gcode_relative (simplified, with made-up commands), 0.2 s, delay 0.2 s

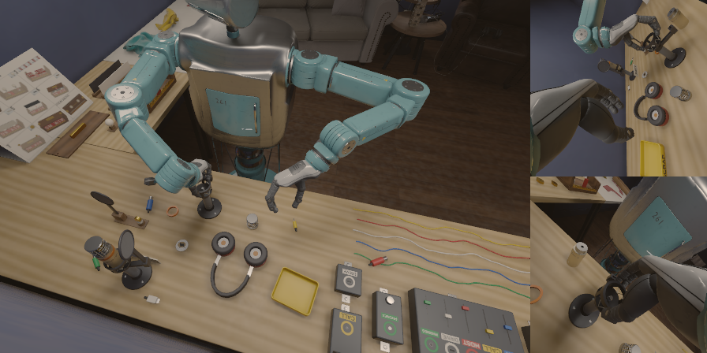R 439 -14 152, 0 0 -100, -100 -5 0, 53, tips 15 12 124, 21 79 126, 4 79 125. L 487 268 231, 39 2 -92, -44 88 -17, 42, tips 15 -18 125, 21 -75 126, 4 -76 125. Base. Camera 834 302 823, -58 -15 -80, -26 97 0

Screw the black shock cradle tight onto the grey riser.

T1 G91 G1 X-0.3 Y0.6 Z-0.1 A0.0 B0.0 C-9.5 S35.7
T1 M100 (thumb) 0.0 0.1 -1.0
T1 M100 (index) 0.2 -1.4 -0.2
T1 M100 (middle) -0.1 -2.1 -0.2
